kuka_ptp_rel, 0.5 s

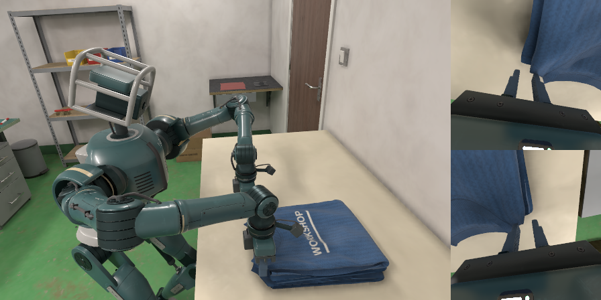R joints 111 28 -115 81 -69 79 -156, 534 -156 868, 1 0 -100, 39 -92 0, 26. L joints 111 24 -108 102 -74 79 -85, 431 67 868, 1 1 -100, 38 -92 -1, 26. Torso joints 259. Base. Camera 654 -660 1467, -33 83 -44, 94 35 -6

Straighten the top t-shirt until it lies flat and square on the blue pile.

R: PTP_REL {A1 0.34, A2 0.70, A3 -0.01, A4 0.84, A5 -0.08, A6 0.09, A7 0.13}
L: PTP_REL {A1 0.31, A2 0.10, A3 0.20, A4 0.69, A5 0.17, A6 0.12, A7 0.58}
